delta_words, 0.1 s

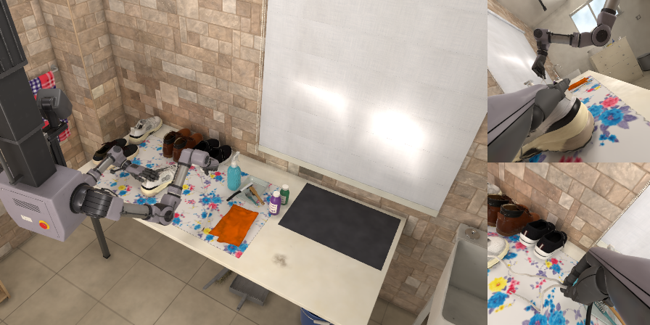R -166 1404 1594, -10 99 6, 47 0 88, 0, tips 11 46 123, 20 47 124, 5 45 63, -12 43 56, -28 40 51. L -528 1543 1636, 41 86 -30, -83 49 28, 31, tips 57 -103 73, 30 -145 95, 5 -153 102, -20 -143 99, -44 -121 86. Base. Camera 2333, 1 64 77, 100 -2 0

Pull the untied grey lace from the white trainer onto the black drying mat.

R left 3 down 5 tipaway 0 open 1t506515494i499485493m500500501r500499501l500499501 L left 7 down 17 near 3 tipnear 1 ccw 1 tipleft 4 close 15t495499501i494510509m500500500r506505506l500501502 B500500500
